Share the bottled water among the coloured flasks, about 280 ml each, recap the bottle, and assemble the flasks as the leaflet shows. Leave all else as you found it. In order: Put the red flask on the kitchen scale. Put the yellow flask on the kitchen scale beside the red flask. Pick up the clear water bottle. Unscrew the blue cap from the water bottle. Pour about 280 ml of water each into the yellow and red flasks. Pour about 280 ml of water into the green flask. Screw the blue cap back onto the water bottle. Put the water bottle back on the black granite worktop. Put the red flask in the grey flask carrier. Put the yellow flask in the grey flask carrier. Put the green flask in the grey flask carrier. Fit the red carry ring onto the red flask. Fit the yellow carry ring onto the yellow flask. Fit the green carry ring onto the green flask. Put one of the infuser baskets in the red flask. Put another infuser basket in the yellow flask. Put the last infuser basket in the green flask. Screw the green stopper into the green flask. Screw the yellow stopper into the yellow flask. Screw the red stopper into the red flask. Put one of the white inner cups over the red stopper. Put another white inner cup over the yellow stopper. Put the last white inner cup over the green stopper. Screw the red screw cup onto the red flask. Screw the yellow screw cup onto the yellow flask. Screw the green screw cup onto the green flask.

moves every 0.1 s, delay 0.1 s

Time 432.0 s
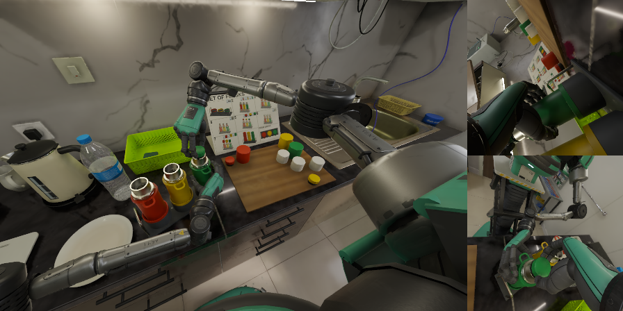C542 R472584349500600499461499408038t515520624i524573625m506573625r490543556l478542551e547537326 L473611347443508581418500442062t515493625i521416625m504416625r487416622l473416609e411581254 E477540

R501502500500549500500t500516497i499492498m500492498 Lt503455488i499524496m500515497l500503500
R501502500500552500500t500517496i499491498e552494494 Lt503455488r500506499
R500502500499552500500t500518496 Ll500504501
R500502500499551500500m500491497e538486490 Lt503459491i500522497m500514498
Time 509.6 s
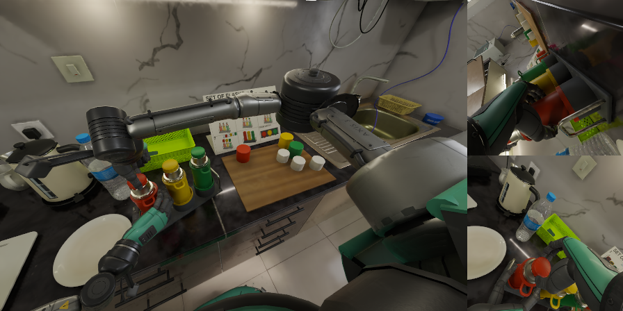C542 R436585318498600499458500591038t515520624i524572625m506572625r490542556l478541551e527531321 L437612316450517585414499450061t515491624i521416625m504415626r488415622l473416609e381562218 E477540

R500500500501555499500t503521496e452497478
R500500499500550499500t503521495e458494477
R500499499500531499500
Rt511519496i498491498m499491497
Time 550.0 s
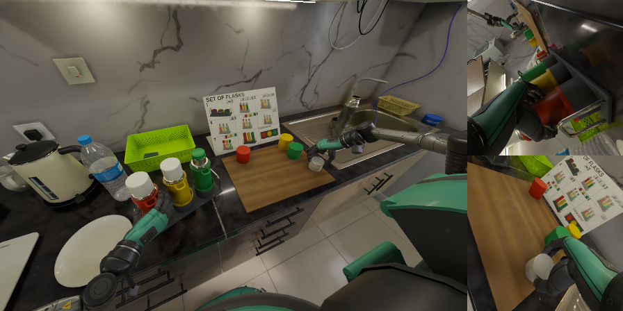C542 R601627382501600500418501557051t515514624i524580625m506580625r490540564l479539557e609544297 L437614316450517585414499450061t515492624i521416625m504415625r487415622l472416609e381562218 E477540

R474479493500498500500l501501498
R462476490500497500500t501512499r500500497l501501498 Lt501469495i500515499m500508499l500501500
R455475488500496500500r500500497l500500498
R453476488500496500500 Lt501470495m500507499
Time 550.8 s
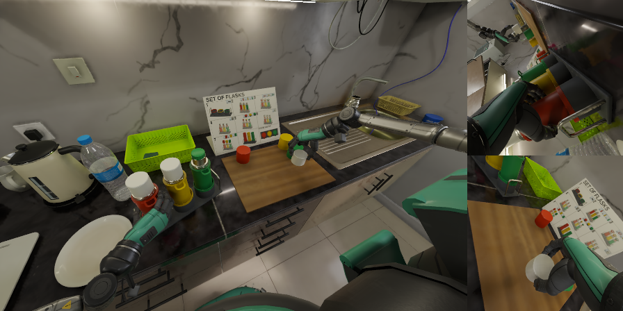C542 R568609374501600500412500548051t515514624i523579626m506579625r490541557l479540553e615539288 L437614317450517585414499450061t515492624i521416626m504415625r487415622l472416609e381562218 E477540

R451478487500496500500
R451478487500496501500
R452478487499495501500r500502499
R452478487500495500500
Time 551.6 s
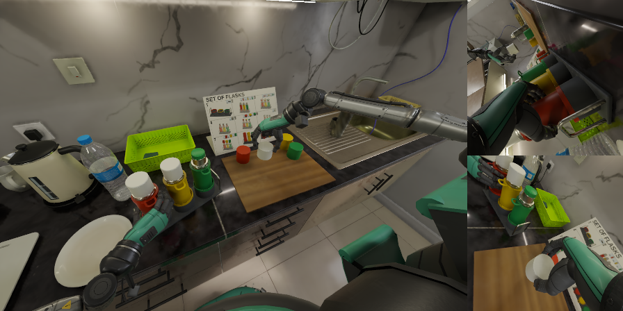C542 R526590363500600500407500537051t515514624i523579626m506579625r490543556l478541551e608535298 L437613316450517585414499450061t515492624i521416626m504415625r487415622l472416609e380562219 E477540

R452479487499496500500
R451478487500495501500
R452478487500495501500e475487522 Le500500501
R452477487500496500500
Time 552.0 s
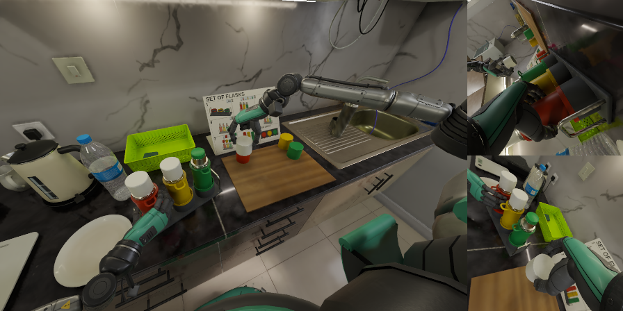C542 R505580357500600500405500531050t515514624i523579626m506579625r490543556l478541551e598531308 L437613316450517585414499450061t515492624i521416626m504415625r487415622l472416609e380562219 E477540

R452478487500496500500
R451480487500496500500
R452482487500496501500e464485518
R455487487500496501500
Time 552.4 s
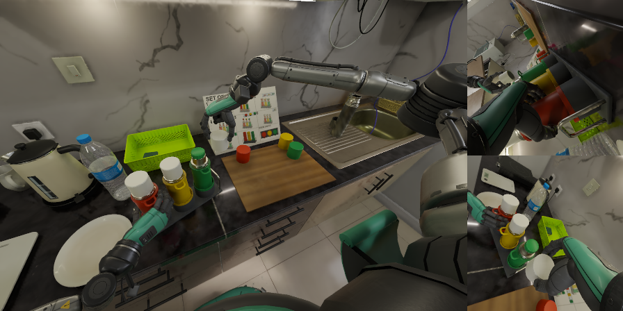C542 R487572352500600499403501526050t515514624i523579626m506579625r490543556l478541551e588526315 L437613316450517585414499450061t515492624i521416626m504415625r487415622l472416609e380562219 E477540

R467497491
R481506495501498500500
R493507498
R499503499500500501500
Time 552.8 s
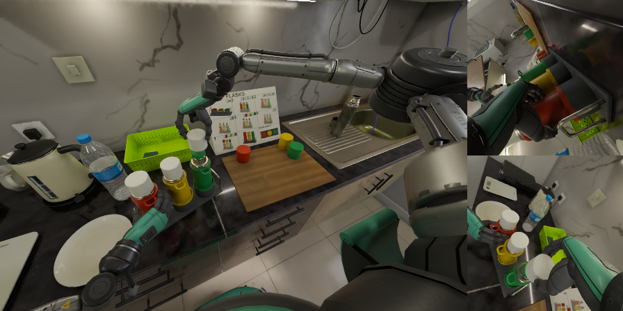C542 R472571348501600500402501521050t515514624i523579626m506579625r490543556l478541551e576523320 L437613316450517585414499450061t515492624i521416626m504415625r487415622l472416609e381562219 E477540

hold
hold
hold
hold
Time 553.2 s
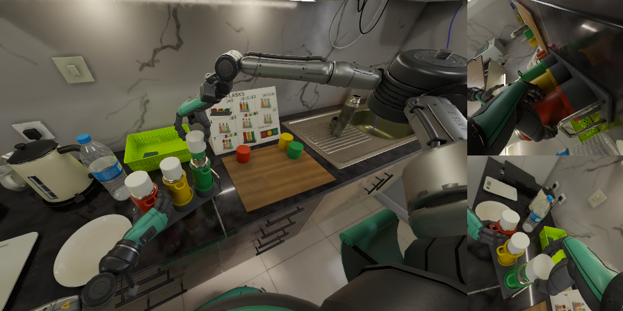C542 R472571348500600500402500521050t515514624i523579626m506579625r490543556l478541551e577523320 L437613316450517585414499450061t515492624i521416626m504415625r487415622l472416609e380562219 E477540

hold
hold
hold
hold
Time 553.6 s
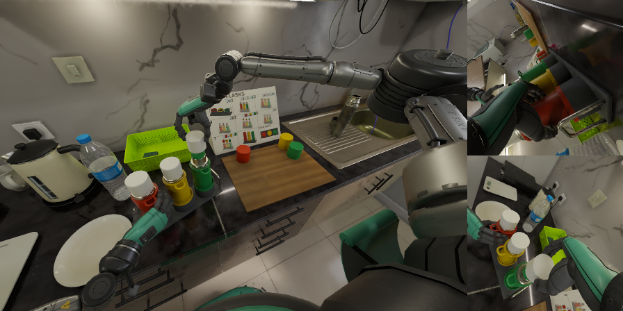C542 R472571348500600500402500521050t515514624i523579626m506579625r490543556l478541551e577523320 L437613316450517585414499450061t515492624i521416626m504415625r487415622l472416609e380562219 E477540

hold
hold
hold
hold
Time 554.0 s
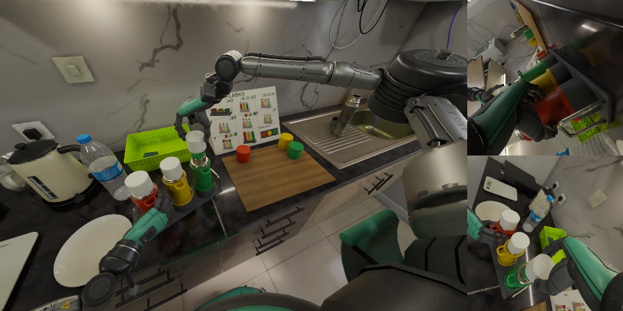C542 R472571348500600500402500521050t515514624i523579626m506579625r490543556l478541551e577523320 L437613316450517585414499450061t515492624i521416626m504415625r487415622l472416609e380562219 E477540

hold
hold
hold
hold
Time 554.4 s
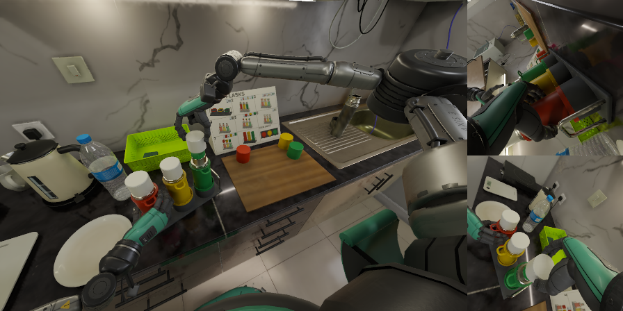C542 R472571348500600500402500521050t515514624i523579626m506579625r490543556l478541551e577523320 L437613316450517585414499450061t515492624i521416626m504415625r487415622l472416609e380562219 E477540

hold
hold
hold
hold
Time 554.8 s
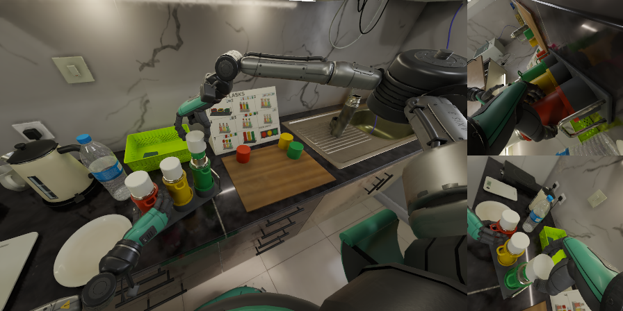C542 R472571348500600500402500521050t515514624i523579626m506579625r490543556l478541551e577523320 L437613316450517585414499450061t515492624i521416626m504415625r487415622l472416609e380562219 E477540

hold
hold
R500505501498500500500
R499511501497500500500
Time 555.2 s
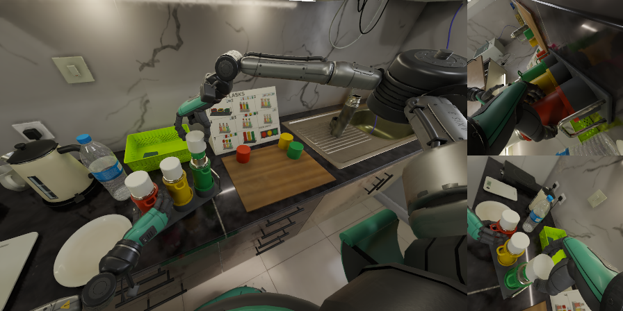C542 R472571348500600500402500521050t515514624i523579626m506579625r490543556l478541551e576524320 L437613316450517585414499450061t515492624i521416626m504415625r487415622l472416609e380562219 E477540

R499513501497500500500t502512499m500496500
R500512500
R501516500
R501520500
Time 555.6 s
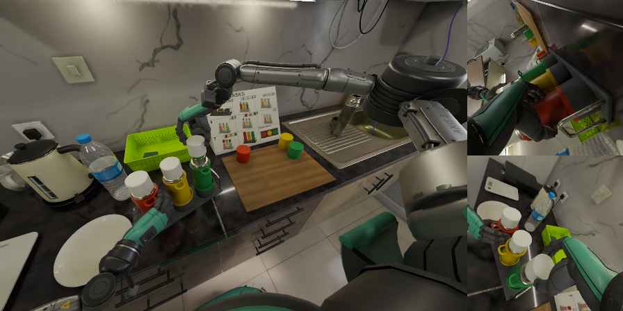C542 R472577348500600496402500521051t515514624i523579626m506579625r490543556l478541551e576527320 L437613316450517585414499450061t515492624i521416626m504415625r487415622l472416609e381562219 E477540

R500520500
R500517500 Li499515498m501508499r501504499
R500510499
R500503500
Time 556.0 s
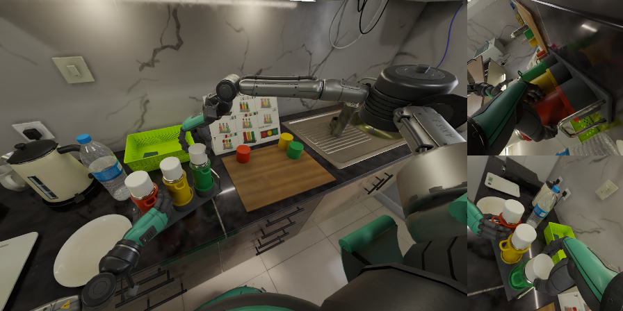C542 R472585348500600496402501521051t515514624i523579626m506579625r490543556l478541551e576529321 L437613316450517585414499450061t515492624i521416625m504415625r488415622l472416609e380562219 E477540

Lt501471496
Lt501472496i499514499m500507499
hold
hold
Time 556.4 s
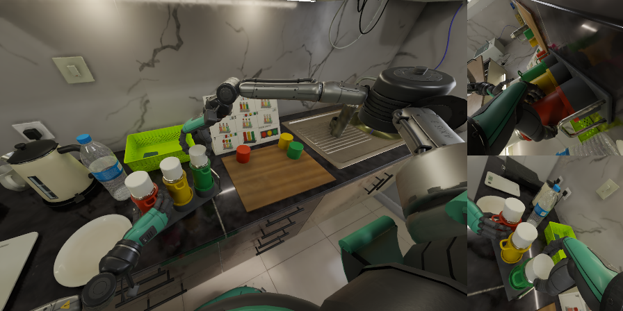C542 R472585349500600496402500521051t516514624i523579626m506579625r490543556l478541551e576530321 L437613316450517585414499450061t515492624i520416625m504415625r488415621l472416609e380562219 E477540

hold
hold
hold
hold
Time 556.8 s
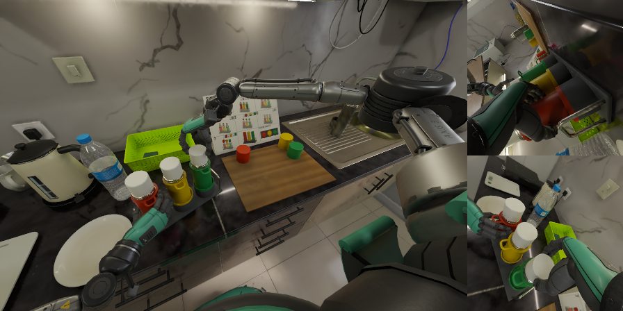C542 R472585349500600496402500521051t516514624i523579626m506579625r490543556l478541551e576530321 L437613316450517585414499450061t515492624i520416625m504415625r488415621l472416609e380562219 E477540

Rt500508499i500495499m500497499
R500499500t500502500i500499500m500499500
Rt500499500i500501500m500501500
Rt500499500i500502500m500502500
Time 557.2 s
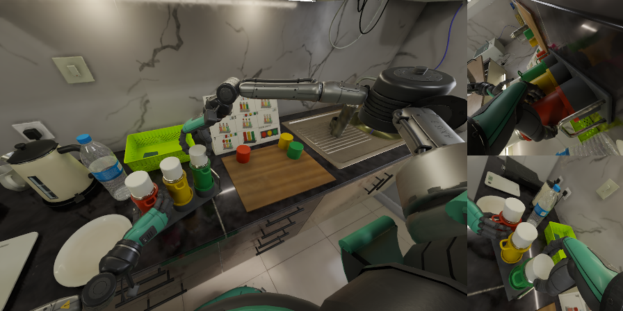C542 R472585348500600496402500521052t515513624i524580626m506579625r490543556l478541551e576529321 L437613316450517585414499450061t515492624i520416625m504415625r488415621l472416609e380562219 E477540

Rt500498500i500502500m500502500
R500498500t500498500i500503500m500503500
R500491500t500494500i500506500m500507500r500499502l500499501e500494500
R501483501t500489500i500511500m500512500r500497503l500498505e500490499 Le501503497
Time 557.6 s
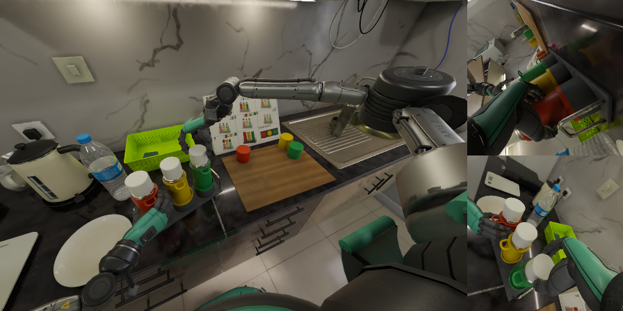C542 R472584348500600496402501521057t515511625i524583626m506582625r490543556l478541551e576529321 L437613316450517585414499450061t515492624i520416625m504415625r488415621l472416609e380562219 E477540

R508476508t500485500i500515500m500515500r500499505
R516476517t500488500i500512500m500512500r500499503
R524491526501500500500r500500502
R529510532r500501504l501500502
